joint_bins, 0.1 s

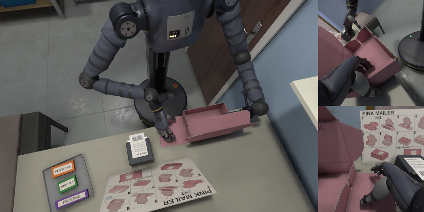R joints 8 47 -49 125 -7 -56 109, 452 -133 879, 31 54 -78, 90 -44 6, 93, tips 15 -6 125, 21 101 126, 4 102 126, -13 100 122, -28 101 104. L joints 32 24 -29 78 69 -90 -78, 508 153 838, 1 2 -100, 18 98 3, 68, tips 15 -5 124, 22 -88 125, 4 -87 125, -13 -83 122, -28 -85 109. Torso joints 759. Base. Camera 634 -320 1739, -35 17 -92, 36 93 4

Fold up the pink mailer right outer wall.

121 124 124 130 106 121 124 255 128 128 128 128 128 128 128 128 128 128 128 128 128 128 128 128 128 128 128 128 128 128 179 128 128 128 128 128 128 128 128 128 128 128 128 128 128 128 128 128 128 128
